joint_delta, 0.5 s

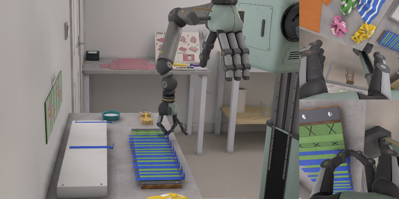R joints 65 81 -120 117 -39 -26 -46, 262 -406 41, 0 0 -100, -95 31 0, 0, tips 0 -6 144, 23 82 144, 0 7 146, -23 87 141. L joints -32 144 27 82 -79 46 -156, 547 423 528, 0 0 -100, 0 -100 0, 126, tips 0 76 145, 23 -74 147, 0 -74 147, -23 -74 147. Torso joints 866. Base. Camera 1093 1246 720, -39 -88 -27, -92 40 3

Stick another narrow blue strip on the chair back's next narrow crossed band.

R501494501498491500508500t500499500i500501500m500500500r500500500 B500500500
